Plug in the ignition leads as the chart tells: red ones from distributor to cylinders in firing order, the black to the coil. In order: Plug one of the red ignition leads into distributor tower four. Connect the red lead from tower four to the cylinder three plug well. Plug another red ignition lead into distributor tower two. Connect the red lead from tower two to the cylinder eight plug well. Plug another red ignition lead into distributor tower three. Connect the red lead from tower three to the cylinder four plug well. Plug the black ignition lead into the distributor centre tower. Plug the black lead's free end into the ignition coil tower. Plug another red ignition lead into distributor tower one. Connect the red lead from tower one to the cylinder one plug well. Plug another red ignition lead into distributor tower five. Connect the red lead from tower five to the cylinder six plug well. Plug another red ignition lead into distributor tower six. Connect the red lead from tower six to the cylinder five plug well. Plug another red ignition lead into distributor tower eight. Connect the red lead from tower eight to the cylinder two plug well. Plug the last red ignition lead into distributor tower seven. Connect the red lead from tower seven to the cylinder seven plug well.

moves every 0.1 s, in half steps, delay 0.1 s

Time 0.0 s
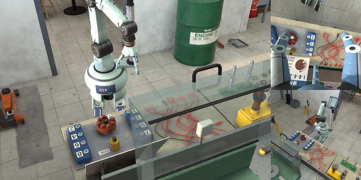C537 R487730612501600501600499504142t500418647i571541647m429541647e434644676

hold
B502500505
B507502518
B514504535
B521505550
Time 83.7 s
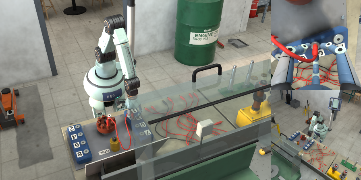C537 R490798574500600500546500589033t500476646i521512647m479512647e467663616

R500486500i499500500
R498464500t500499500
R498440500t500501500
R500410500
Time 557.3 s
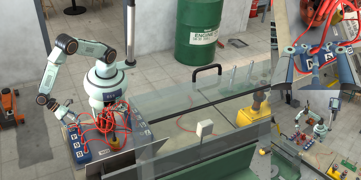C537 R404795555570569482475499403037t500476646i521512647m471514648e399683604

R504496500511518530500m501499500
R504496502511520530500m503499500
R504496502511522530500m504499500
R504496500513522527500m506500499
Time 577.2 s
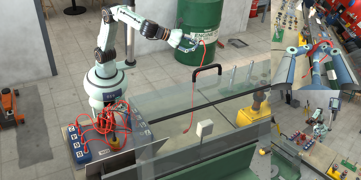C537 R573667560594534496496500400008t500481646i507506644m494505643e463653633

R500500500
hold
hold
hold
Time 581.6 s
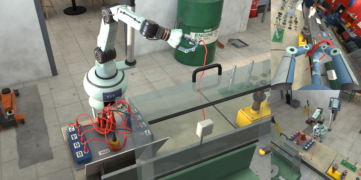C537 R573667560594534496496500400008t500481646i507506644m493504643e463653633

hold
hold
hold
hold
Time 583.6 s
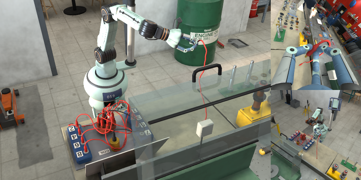C537 R570667563594534499499500400008t500481646i507506644m493504643e462652634

R452498546500486500500
R454500544500486500500
R454502544500486500500
R452500544500486502500
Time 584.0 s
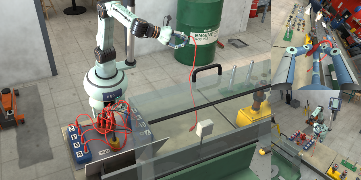C537 R559667573594534508509499400008t500481646i507506644m493504643e455649641

R452500546500486502500
R454500544500486500500
R456500544502486500500
R454500544502486502500
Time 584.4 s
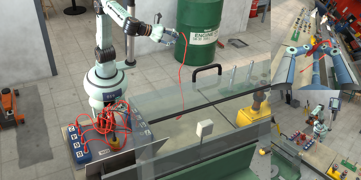C537 R549667584592534518519499402008t500481646i507506644m493504643e450646648

R454500544500486502500
R454500544500486500500
R456504542500488500500
R467522524498494504500
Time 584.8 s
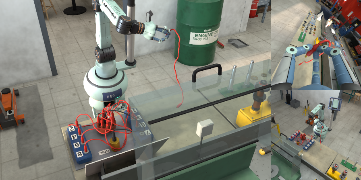C537 R538667594590534527528500404008t500481646i507506644m493504643e447645655

R476546503498498508500
R478574491499502512500
R471598489497504514500
R463604490495504514500
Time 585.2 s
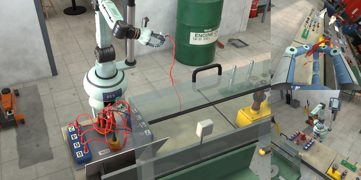C537 R532680595588540526529500404008t500481646i507506644m493504643e445644658

R459602488495504514500
R449596484497506512500
R439590481498508510500
R425580477498510508500
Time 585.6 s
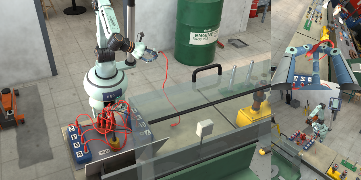C537 R522702591585548521524500403008t500481646i507506644m493504643e446644657

R417568476498512506500
R407556474500512504500
R401546471500512502500
R398538469500512500500
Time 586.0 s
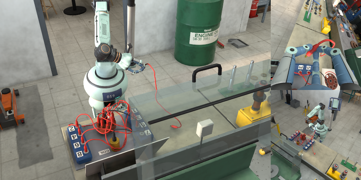C537 R503717585585550513516500401008t500481646i507506644m493504643e446645655

R396534469500514498500
R394534469500514498500
R394534469500512498500
R396534469502512498500
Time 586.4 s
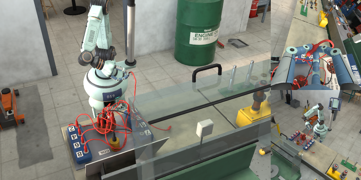C537 R480725578587549504505499400008t500481646i507506644m493504643e445646647

R398536469502514498500
R399540471500514496500
R401546471498514496500
R407558472500514494500
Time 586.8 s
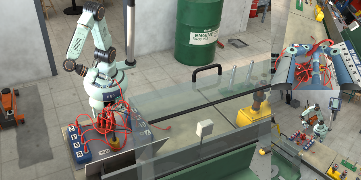C537 R457733572589546495495500400008t500481646i507506644m493504643e436650635

R415572474500514492500
R429586479500514492500
R443598487498512490500
R456604492497510488500
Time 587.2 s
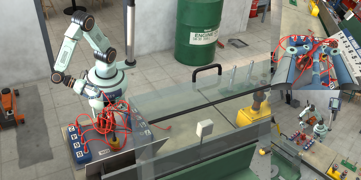C537 R440750566591540486485500401008t500481646i507506644m493504643e422658621

R466608494497510486500
R484600493497508486500
R502588494497504488500
R522558495498502492500
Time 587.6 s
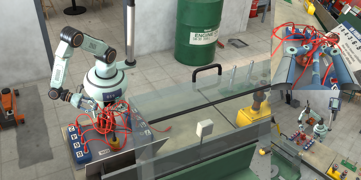C537 R434772565594529480479500402008t500481646i507506644m493504643e406675606

R534530492498502496500
R524510495
R508502500
hold
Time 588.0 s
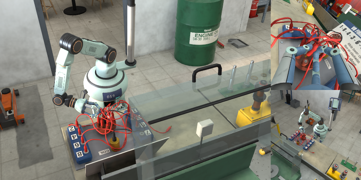C537 R439779563594526479478500402008t500481646i507506644m493505643e405683600

hold
hold
R496504498t501528484i493481490m501485495
R492510494t501525486i495483492m500487496
R490514494t501523488i497484493m499488497
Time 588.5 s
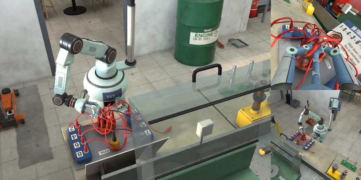C537 R439779563594526479478500402008t500481646i507506644m493505643e405683600

R492516492t501522489i498485494m498489498
R496516492t501521490i498486495m497490498
R500516494t501520490
R502514496i499487496m497491499
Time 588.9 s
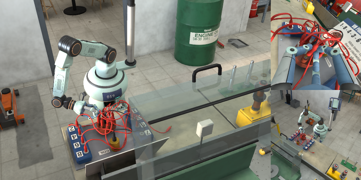C537 R437782562594526479478500402009t500480646i507506644m493505643e403686599

R502510498t501519491
R498506502i499488496m497492499
R494504506
R490502510
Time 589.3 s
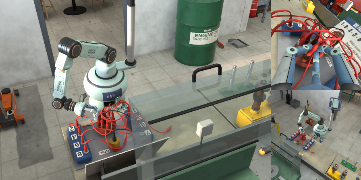C537 R437784562594526479478499402010t500480647i508506644m493505643e403688598

R491502512
R490504510
R492504508
R494506504
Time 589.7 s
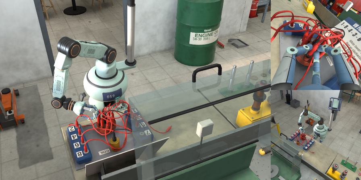C537 R435784564594526479478499402011t500481646i510506645m492506643e401688599

R498508500t501517492i495489495
R500508498
R502508498
R504508498
